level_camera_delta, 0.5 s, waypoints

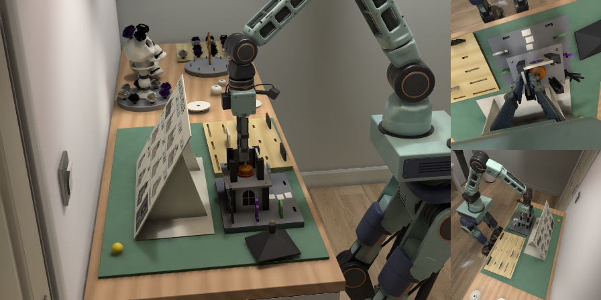R 18 767 1581, 0 100 0, 11 0 -99, 18. Base. Camera 918, -2 43 90, 100 4 0

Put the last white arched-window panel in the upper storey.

R500463509500505500500 B500500500
